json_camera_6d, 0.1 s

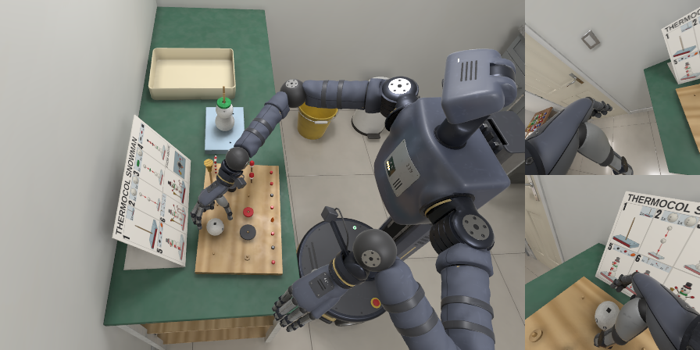R -156 148 1085, 8 86 50, -95 22 -22, 86, tips 15 -4 124, 24 97 125, 7 97 125, -10 40 66, -21 39 59. L 83 263 721, -7 54 84, 87 -37 31, 96, tips 15 12 123, 21 -106 124, 4 -106 125, -13 -107 122, -28 -104 102. Base. Camera 1090, 7 -54 -84
{"right": {"position": [-0.156, 0.148, 1.085], "rotation": [0.301, 0.459, -0.836, -0.950, 0.218, -0.222], "gripper": 0.086, "thumb": [0.015, -0.004, 0.124], "index": [0.024, 0.097, 0.125], "middle": [0.007, 0.097, 0.125], "ring": [-0.010, 0.040, 0.066], "little": [-0.021, 0.039, 0.059]}, "left": {"position": [0.083, 0.263, 0.721], "rotation": [-0.480, -0.758, 0.442, 0.874, -0.371, 0.313], "gripper": 0.096, "thumb": [0.015, 0.012, 0.123], "index": [0.021, -0.106, 0.124], "middle": [0.004, -0.106, 0.125], "ring": [-0.013, -0.107, 0.122], "little": [-0.028, -0.104, 0.102]}, "base": [0.000, 0.000, 0.000]}

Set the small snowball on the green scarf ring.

{"right": {"position": [-0.156, 0.150, 1.089], "rotation": [0.300, 0.459, -0.836, -0.950, 0.217, -0.222], "gripper": 0.086, "thumb": [0.015, -0.004, 0.124], "index": [0.024, 0.097, 0.125], "middle": [0.007, 0.098, 0.125], "ring": [-0.010, 0.040, 0.065], "little": [-0.021, 0.039, 0.059]}, "left": {"position": [0.083, 0.263, 0.721], "rotation": [-0.480, -0.758, 0.442, 0.874, -0.371, 0.314], "gripper": 0.096, "thumb": [0.015, 0.012, 0.123], "index": [0.021, -0.106, 0.124], "middle": [0.004, -0.106, 0.125], "ring": [-0.013, -0.107, 0.122], "little": [-0.028, -0.104, 0.102]}, "base": [0.000, 0.000, 0.000]}
